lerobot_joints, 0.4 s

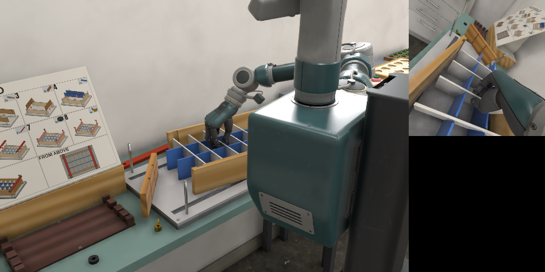R joints 97 74 -110 98 121 -52 -58, 493 -283 60, 0 -1 -100, 38 93 -1, 1, tips 14 36 125, 20 50 124, 4 54 125, -10 40 66, -22 39 60. Torso joints 649. Base. Camera -253 630 660, 60 -67 -43, -76 -65 -3
{"j1.pos": 97.0, "j2.pos": 73.9, "j3.pos": -110.4, "j4.pos": 98.0, "j5.pos": 121.2, "j6.pos": -52.4, "j7.pos": -58.4, "grip.pos": 1, "thumb_x.pos": 14.3, "thumb_y.pos": 36.1, "thumb_z.pos": 124.7, "index_x.pos": 20.4, "index_y.pos": 50.4, "index_z.pos": 124.3, "middle_x.pos": 3.8, "middle_y.pos": 53.5, "middle_z.pos": 125.5, "ring_x.pos": -9.8, "ring_y.pos": 40.0, "ring_z.pos": 65.8, "little_x.pos": -21.5, "little_y.pos": 39.2, "little_z.pos": 59.6, "t1.pos": 649.4, "forward.pos": 0.0, "left.pos": 0.0, "turn_left.pos": 0.0}

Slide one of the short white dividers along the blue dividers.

{"j1.pos": 96.2, "j2.pos": 72.3, "j3.pos": -109.8, "j4.pos": 97.0, "j5.pos": 122.2, "j6.pos": -52.4, "j7.pos": -59.8, "grip.pos": 0, "thumb_x.pos": 14.4, "thumb_y.pos": 43.4, "thumb_z.pos": 122.7, "index_x.pos": 20.0, "index_y.pos": 43.1, "index_z.pos": 121.2, "middle_x.pos": 3.8, "middle_y.pos": 53.3, "middle_z.pos": 125.4, "ring_x.pos": -9.9, "ring_y.pos": 40.0, "ring_z.pos": 66.6, "little_x.pos": -21.1, "little_y.pos": 39.3, "little_z.pos": 60.3, "t1.pos": 649.4, "forward.pos": 0.0, "left.pos": 0.1, "turn_left.pos": 0.0}
